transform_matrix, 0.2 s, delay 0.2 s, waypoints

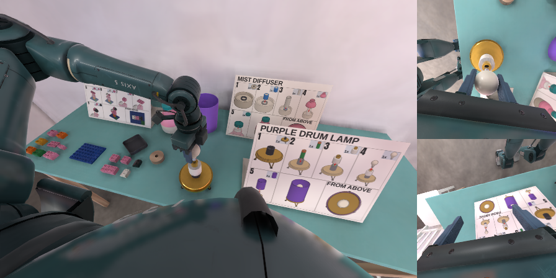R 273 -370 355, 0 0 -100, 0 100 0, 110. L 353 132 200, 0 -1 -100, 98 -19 0, 43. Base. Head 14 49. Camera 105 19 573, 64 16 -75, 25 -97 0
right matrix: -1.000 0.000 0.000 0.273 0.000 1.000 0.000 -0.370 0.000 0.000 -1.000 0.355; gripper: 0.110
left matrix: 0.185 0.983 0.000 0.353 0.983 -0.185 -0.006 0.132 -0.006 0.001 -1.000 0.200; gripper: 0.043
base: 0.000 0.000 0.000
head: 0.248 0.849

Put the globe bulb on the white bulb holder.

left matrix: 0.186 0.983 0.000 0.354 0.983 -0.186 -0.005 0.135 -0.005 0.001 -1.000 0.189; gripper: 0.037
